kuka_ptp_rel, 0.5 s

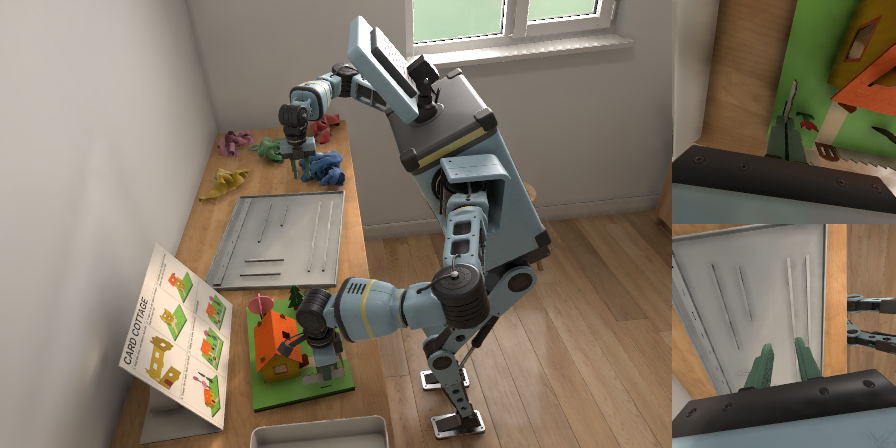R joints 134 46 -102 108 -77 88 -30, 479 -217 211, 0 -1 -100, -100 -1 0, 30. L joints 117 80 -106 102 -93 76 -149, 434 492 58, 0 0 -100, 16 -99 0, 1. Torso joints 417. Base. Camera 350 1296 1036, 2 -82 -57, -99 4 -10

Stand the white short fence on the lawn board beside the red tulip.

L: PTP_REL {A1 -1.16, A2 -0.56, A3 -0.38, A4 -0.50, A5 -0.40, A6 -1.47, A7 0.19}
L: GRIP(0.0)
